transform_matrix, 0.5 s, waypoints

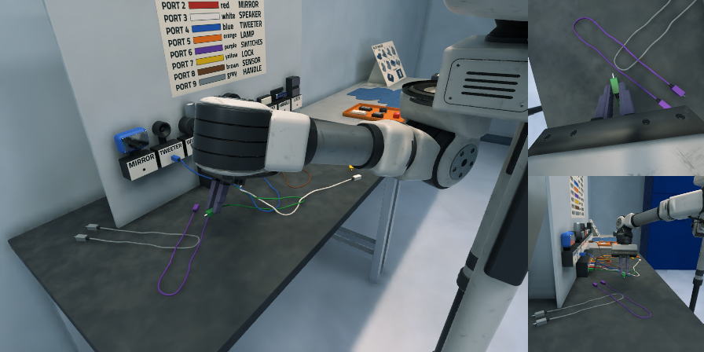R 660 148 81, 3 47 -88, 100 -7 -1, 12. Base. Camera 159 556 497, 56 -68 -47, -78 -62 -4
matrix: 0.065 0.998 0.028 0.660 0.879 -0.070 0.471 0.148 0.472 -0.006 -0.882 0.081; gripper: 0.012
base: 0.000 0.000 0.000

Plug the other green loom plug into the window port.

matrix: 0.672 0.648 0.357 0.683 0.570 -0.761 0.310 0.095 0.473 -0.005 -0.881 0.154; gripper: 0.000
